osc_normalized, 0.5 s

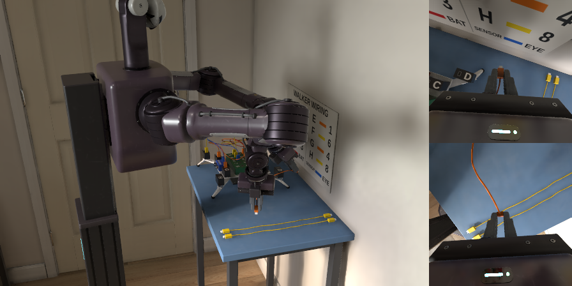R 378 -135 81, 13 20 -97, 83 -56 0, 12. L 594 -7 119, 59 6 -81, 11 -99 1, 12. Base. Camera -170 -1166 789, 34 86 -38, 93 -37 -2

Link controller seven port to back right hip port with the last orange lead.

[0.000, 0.000, 0.000, 0.000, 0.000, 0.000, 1.00, -0.135, 0.262, 0.302, -0.095, 0.457, 0.316, 1.00, 0.000, 0.000, 0.000]
